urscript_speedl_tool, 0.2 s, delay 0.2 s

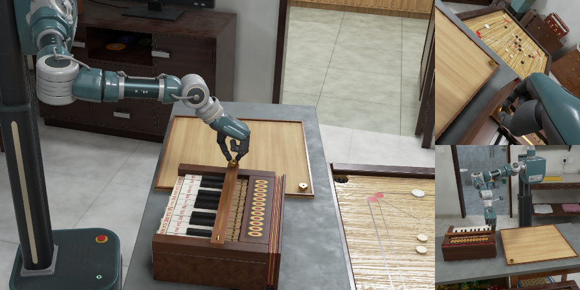R 61 803 1376, 0 100 -1, 100 0 8, 1, tips 16 37 123, 16 60 124, 6 45 70, -10 42 62, -21 41 56. Base. Camera 960, 1 49 87, 100 -2 0

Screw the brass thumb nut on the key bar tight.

speedl(in_tool([-0.002, 0.001, 0.002, 0.00, 0.00, 0.00]), a=5)
rq_move(216)
set_thumb([-0.028, 0.002, 0.000])
set_index([0.025, 0.004, 0.001])
set_middle([0.000, 0.000, 0.000])
set_ring([0.000, 0.000, 0.000])
set_little([0.000, 0.000, 0.000])
set_base([0.000, 0.000, 0.00])
